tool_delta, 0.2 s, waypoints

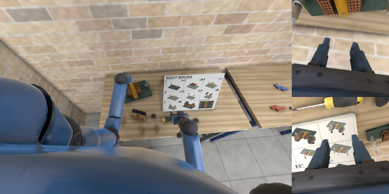R 197 729 299, -4 77 64, -100 0 -6, 48. L -133 694 569, 3 77 64, -100 0 5, 46. Base. Head 17 59. Camera 875, 0 86 51, 100 0 0

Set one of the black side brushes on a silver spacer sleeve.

R500502499500500500500 L501501499500500500500 B482519553
